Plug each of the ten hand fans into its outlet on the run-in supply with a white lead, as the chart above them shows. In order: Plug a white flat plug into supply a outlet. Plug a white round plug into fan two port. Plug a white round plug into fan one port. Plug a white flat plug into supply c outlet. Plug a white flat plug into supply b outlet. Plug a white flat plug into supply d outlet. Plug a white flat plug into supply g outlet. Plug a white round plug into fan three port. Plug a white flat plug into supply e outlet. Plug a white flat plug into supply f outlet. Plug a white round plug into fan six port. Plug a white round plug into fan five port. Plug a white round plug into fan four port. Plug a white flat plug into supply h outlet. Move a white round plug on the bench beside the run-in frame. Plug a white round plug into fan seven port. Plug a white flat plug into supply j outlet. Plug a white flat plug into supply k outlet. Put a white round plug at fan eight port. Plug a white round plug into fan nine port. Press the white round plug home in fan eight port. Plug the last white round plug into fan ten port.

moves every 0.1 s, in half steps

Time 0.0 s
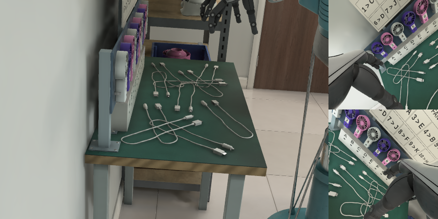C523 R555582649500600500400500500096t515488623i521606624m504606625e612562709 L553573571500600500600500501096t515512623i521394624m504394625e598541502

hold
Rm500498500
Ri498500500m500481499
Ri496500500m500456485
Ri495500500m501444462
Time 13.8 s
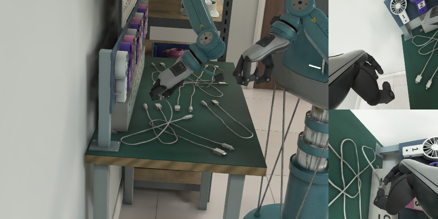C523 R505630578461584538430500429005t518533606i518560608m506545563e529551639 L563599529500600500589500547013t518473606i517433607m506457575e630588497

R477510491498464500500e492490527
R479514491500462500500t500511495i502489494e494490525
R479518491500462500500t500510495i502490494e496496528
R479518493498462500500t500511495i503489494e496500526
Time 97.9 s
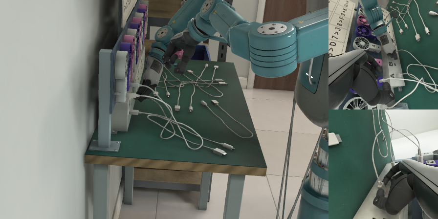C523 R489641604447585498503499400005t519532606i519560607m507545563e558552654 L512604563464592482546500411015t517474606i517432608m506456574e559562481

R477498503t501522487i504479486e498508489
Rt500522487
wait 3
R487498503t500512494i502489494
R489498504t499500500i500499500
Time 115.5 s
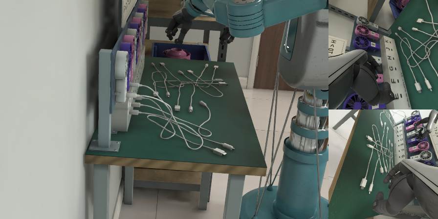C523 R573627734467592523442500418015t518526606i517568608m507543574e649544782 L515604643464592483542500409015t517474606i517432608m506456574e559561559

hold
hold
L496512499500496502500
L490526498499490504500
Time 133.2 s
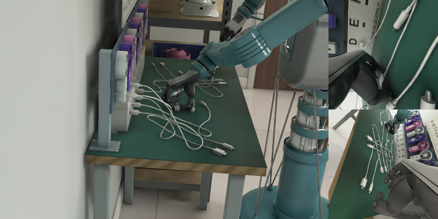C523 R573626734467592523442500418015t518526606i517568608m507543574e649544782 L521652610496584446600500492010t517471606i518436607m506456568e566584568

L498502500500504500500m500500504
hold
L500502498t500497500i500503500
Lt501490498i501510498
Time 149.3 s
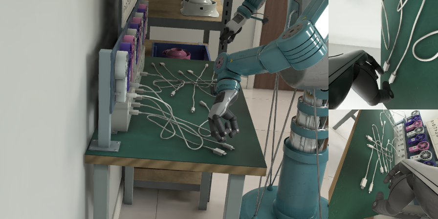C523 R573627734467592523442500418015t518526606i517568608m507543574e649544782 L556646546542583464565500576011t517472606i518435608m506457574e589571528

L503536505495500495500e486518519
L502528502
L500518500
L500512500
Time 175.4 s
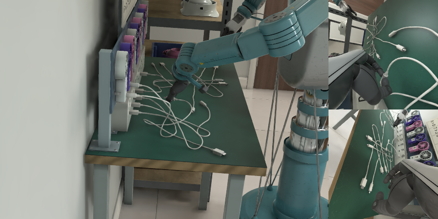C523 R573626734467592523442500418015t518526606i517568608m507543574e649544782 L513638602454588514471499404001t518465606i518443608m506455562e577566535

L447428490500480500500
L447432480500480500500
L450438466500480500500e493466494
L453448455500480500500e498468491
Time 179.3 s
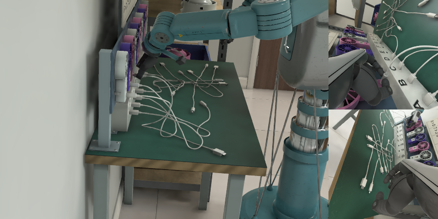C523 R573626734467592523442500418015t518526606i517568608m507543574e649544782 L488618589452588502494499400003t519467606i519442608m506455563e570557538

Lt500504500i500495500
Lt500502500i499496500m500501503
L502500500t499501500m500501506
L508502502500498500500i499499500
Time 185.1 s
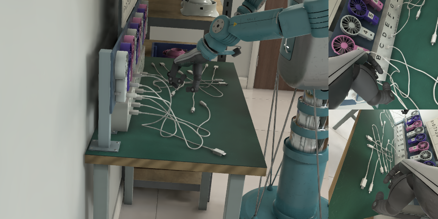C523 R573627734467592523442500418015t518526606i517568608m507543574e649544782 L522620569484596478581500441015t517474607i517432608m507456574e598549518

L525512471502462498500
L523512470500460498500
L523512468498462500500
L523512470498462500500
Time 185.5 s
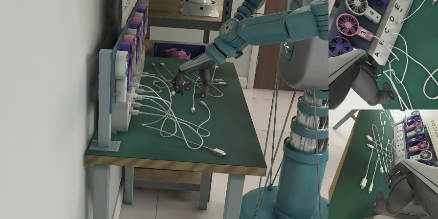C523 R573627734467592523442500418015t518526606i517568608m507543574e649544782 L527623562492597475594500466015t517474607i517432608m507456574e601549516

L523514468498462500500
L523516468498462502500e500498500
L523516468496462501500
L523514470496462501500
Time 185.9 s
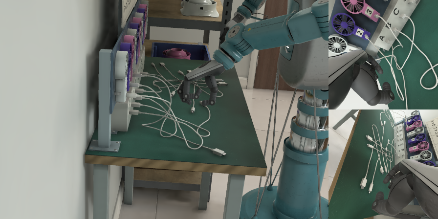C523 R573626734467592523442500418015t518526606i517568608m507543574e649544782 L532626555498596472600500494015t517474607i517432608m507456574e602549516

L525516471496462499500
L523516470494462499500
L521516472492462498500
L519516471492462498500
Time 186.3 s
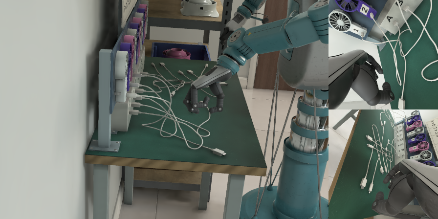C523 R573626734467592523442500418015t518526606i517568608m507543574e649544782 L538629549507595469597500522015t517474607i517432608m507456574e600551517

L519516471493464496500
L521518472491464496500
L521520472489464495500
L518520473489464494500
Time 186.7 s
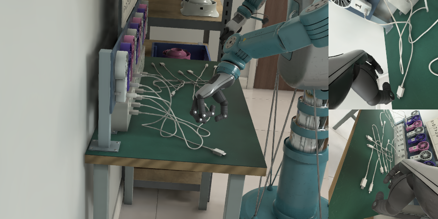C523 R573626734467592523442500418015t518526606i517568608m507543574e649544782 L542633543518593467588500548015t517474607i517432608m507456574e596554519

L518522475490464492500
L515524477488464491500
L515524479486466489500
L512524484488470487500
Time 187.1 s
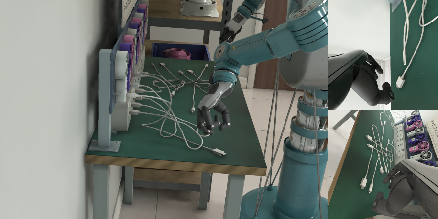C523 R573626734467592523442500418015t518526606i517568608m507543574e649544782 L547638538533588466572500569015t517474607i517432608m507456574e590559523

L508520490490476490500e471514522
L506514493493484492500
L501506496497492497500
hold
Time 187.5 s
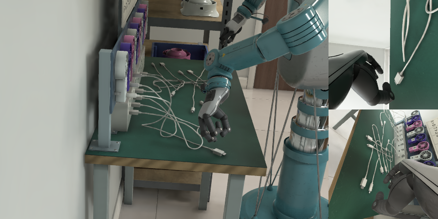C523 R573627734467592523442500418015t518526606i517568608m507543574e649544782 L548641536542584466563500578015t517474607i517432608m507456574e586561526

L500500500
hold
L500502500
L500512500
L502522502
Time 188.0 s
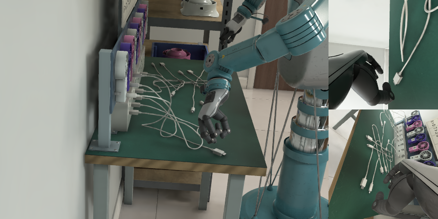C523 R573626734467592523442500418015t518526606i517568608m507543574e649544782 L548642536542584466563500578015t517474607i517432608m507456574e586562526

L502534502498500500500
L499540504
L500536502
L502528500
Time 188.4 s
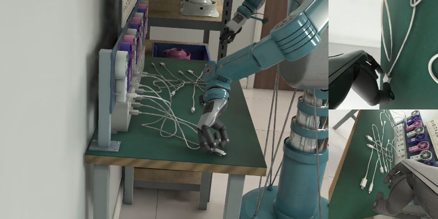C523 R573627734467592523442500418015t518526606i517568608m507543574e649544782 L548650536543584466563500578015t517474607i517432608m507456574e584566529

L500520500
L500512500
L500506500
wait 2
Lt501495500i501505500
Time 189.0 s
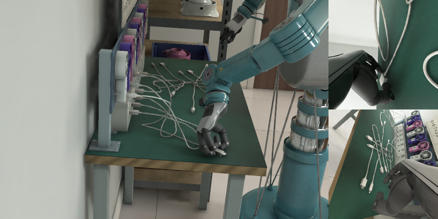C523 R573627734467592523442500418015t518526606i517568608m507543574e649544782 L548652536542584465563501578015t517474606i517432607m507456574e584567530

hold
hold
Li501504500
Li500504501
Lt500499501i500504501
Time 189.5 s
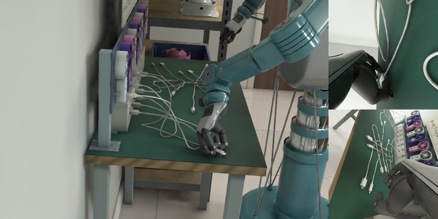C523 R573627734467592523442500418015t518526606i517568608m507543574e649544782 L548652536542584465563501578008t517469606i518437607m507456574e584567530

Lt500498501i500504501
Lt501497500i501505500
Lt501496500
Lt501497498i501504498
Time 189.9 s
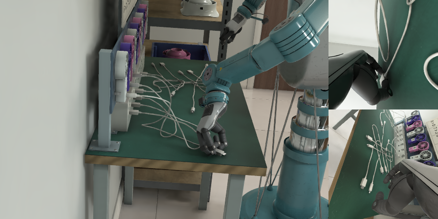C523 R573627734467592523442500418015t518526606i517568608m507543574e649544782 L548652536542584465563501578005t517468607i518439608m507456574e584567530

Lt502488494i502511494m500500498
Lt503481488i504518488m500500497
L502498500t503479488i504520488m500500497
L502488500t503478487i504521487m500500497
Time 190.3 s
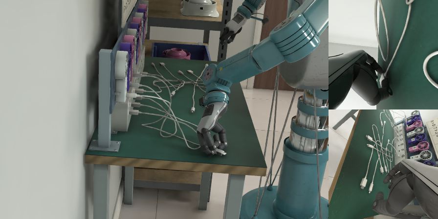C523 R573627734467592523442500418015t518526606i517568608m507543574e649544782 L548651536542584466563500578004t518467606i518439608m507456571e584567530

L500474502500504498500m500500497
L499462506500508500500t502482489i503518489m500500497
L497460512500516500500t502486492i502514492m500500497
L494460519502526500500t501490494i501511494m500500497
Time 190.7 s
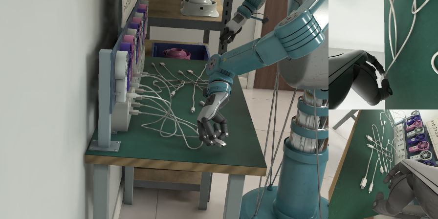C523 R573626734467592523442500418015t518526606i517568608m507543574e649544782 L548644538539584462570500572004t518467606i521440608m507456567e586564527

L493462523502534500500t501491495i500510494m500500497e509476486
L492464525502538502500m500500497e512474484
L494466527502538502500
L494466527504538501500
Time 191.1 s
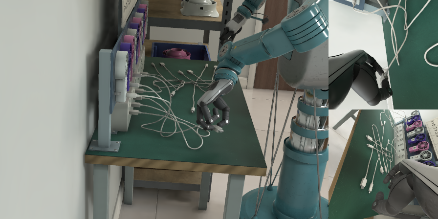C523 R573626734467592523442500418015t518526606i517568608m507543574e649544782 L546636544526585455587500550004t518467606i518440608m507456564e588559524

L494470527504538501500t501490495m500499499
L496476528502538500500
L497482530502538500500
L497484530504538501500
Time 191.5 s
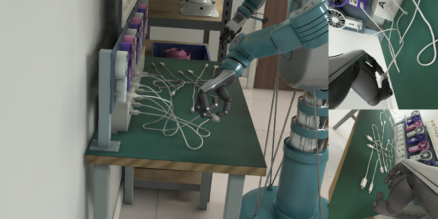C523 R573627734467592523442500418015t518526606i517568608m507543574e649544782 L544631550512586451597500524005t518467606i518440608m507455563e592556521

L496484530504538501500
L496482530504538501500
L496482530504538501500
L497484530502538498500
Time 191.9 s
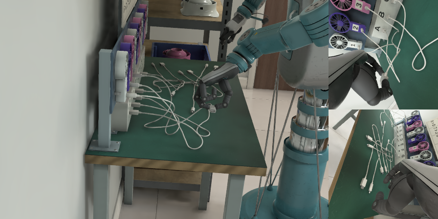C523 R573626734467592523442500418015t518526606i517568608m507543574e649544782 L543627556498587451600500495005t518467606i518440608m507455563e597553519

L497486530502538498500
L495488532502538500500
L495490532502538500500
L497494532502538500500
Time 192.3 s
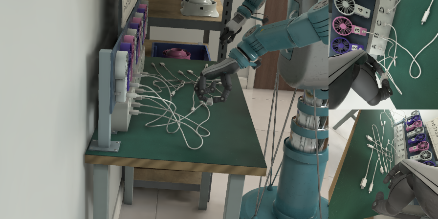C523 R573626734467592523442500418015t518526606i517568608m507543574e649544782 L541625563485588455595500468005t518467606i518440608m507455563e601551517

L499496533502538500500
L499498534502538500500
L497498534500538500500
L497498532500538500500
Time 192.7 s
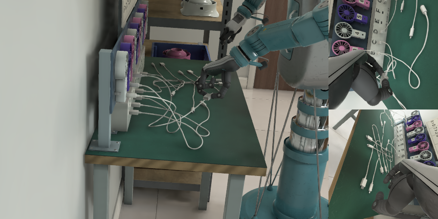C523 R573626734467592523442500418015t518526606i517568608m507543574e649544782 L540624571473588461582500442005t518467606i518440608m507455563e603550516

L497498532500538500500
L497498534500538500500
L494500536502538500500
L494502538502538500500e489496504
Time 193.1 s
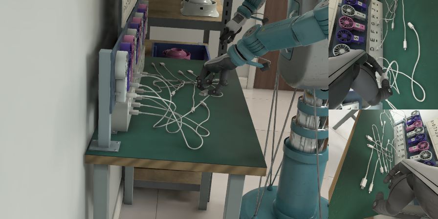C523 R573627734467592523442500418015t518526606i517568608m507543574e649544782 L539624578462588470562500422005t518467606i518440608m507455563e603550516

L493504539500538500500e483496504
L489506543498538502500e474500509
L490508545500538502500
L488508544499538504500
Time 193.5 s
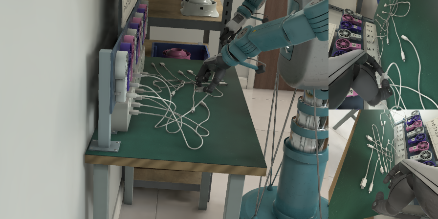C523 R573627734467592523442500418015t518526606i517568608m507543574e649544782 L536625588454587481538500408005t518467606i518440608m507455563e598550518

L490508545499538504500
L488508546500538502500
L489508541500534502500
L490506535500528502500
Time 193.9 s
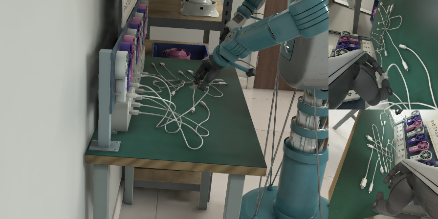C523 R573627734467592523442500418015t518526606i517568608m507543574e649544782 L534627597449586493513500401005t518467606i518440608m507455563e590550521

L495504523500520502500
hold
hold
hold
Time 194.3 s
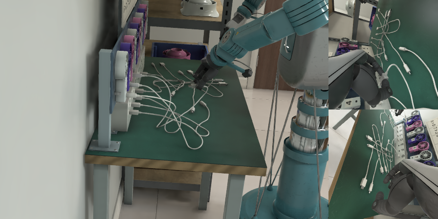C523 R573626734467592523442500418015t518526606i517568608m507543574e649544782 L533627600448585496506500400005t518467606i518440608m507455563e587549523

L494504511500502500500
L486508526500506500500
L476514546502510502500
L465518564501514504500
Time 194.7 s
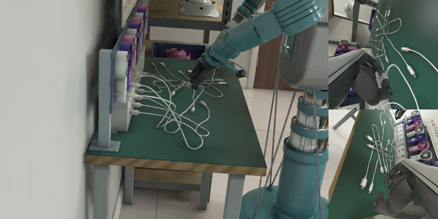C523 R573626734467592523442500418015t518526606i517568608m507543574e649544782 L529630607447585500501500400005t518467606i518440608m507455563e582550526

L461522575499516504500
L454524578500516502500i502512493
L447526574502512502500t501487494i503514492
L438526566t501485492i503516490
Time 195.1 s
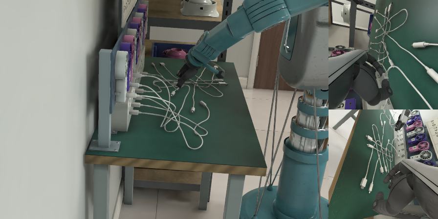C523 R573627734467592523442500418015t518526606i517568608m507543574e649544782 L519635623446584505491500400004t518467606i522440608m507455563e567553541

L430528558500500502500t501482490i502517488
L423528551500496500500t502480489i499518487
L424524539500494500500t503478487i501520485
L431518526500494502500
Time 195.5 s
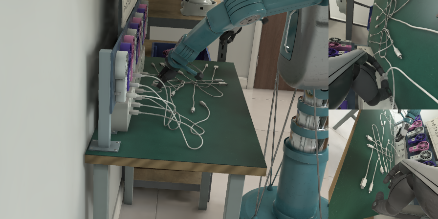C523 R573627734467592523442500418015t518526606i517568608m507543574e649544782 L503641633446584503494500400005t516467607i519440608m507455563e557554559

L444510514500494502500
L455504509
L471500504t504479487i504519486m500500499
L484500500t503483490i503516489m500499498
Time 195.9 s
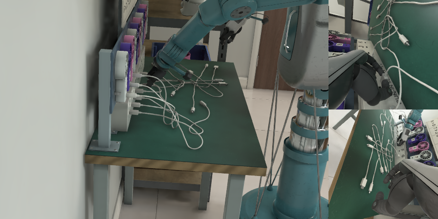C523 R573627734467592523442500418015t518526606i517568608m507543574e649544782 L494642634445584502495500400005t517467607i518440608m507455563e553552570

Lt502487493i502512492
Lt501490495i501510494
hold
Lm500500501
hold
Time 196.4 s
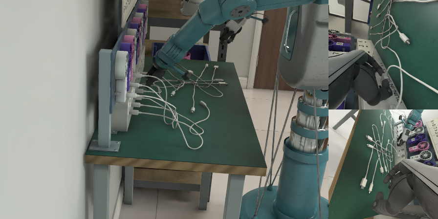C523 R573627734467592523442500418015t518526606i517568608m507543574e649544782 L494642634445584502496500400005t518468607i518440608m507454562e553552570

hold
hold
L496500501500506500500
L492498500500510500500
L490498500
